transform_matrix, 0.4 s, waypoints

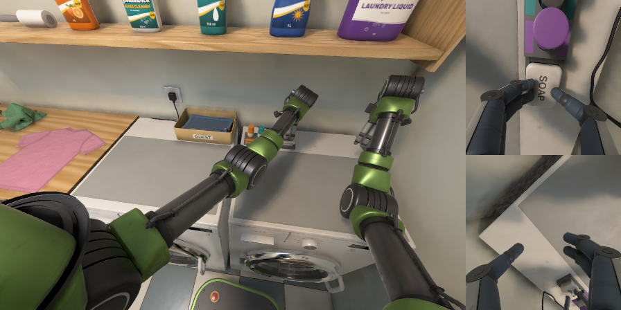R 746 -341 140, 0 0 -100, -90 43 0, 62, tips 0 -40 145, 12 39 146, -12 39 146. L 786 -61 58, -1 0 -100, 99 13 -1, 24, tips 0 20 145, 12 -21 146, -12 -21 146. Base. Camera 109 20 584, 66 19 -73, 27 -96 0
right matrix: -0.431 -0.902 -0.003 0.746 -0.902 0.431 -0.001 -0.341 0.002 0.002 -1.000 0.140; gripper: 0.062; thumb: 0.000 -0.040 0.145; index: 0.012 0.039 0.146; middle: -0.012 0.039 0.146
left matrix: -0.131 0.991 -0.007 0.786 0.991 0.131 -0.002 -0.061 -0.001 -0.007 -1.000 0.058; gripper: 0.024; thumb: 0.000 0.020 0.145; index: 0.012 -0.021 0.146; middle: -0.012 -0.021 0.146
base: 0.000 0.000 0.000

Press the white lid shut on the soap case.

right matrix: -0.431 -0.902 -0.004 0.747 -0.902 0.431 -0.001 -0.341 0.003 0.003 -1.000 0.139; gripper: 0.063
left matrix: -0.131 0.991 -0.031 0.783 0.991 0.131 0.002 -0.060 0.006 -0.031 -1.000 0.040; gripper: 0.007; thumb: 0.000 0.011 0.141; index: 0.012 -0.012 0.144; middle: -0.012 -0.012 0.144
base: 0.000 0.000 -0.001
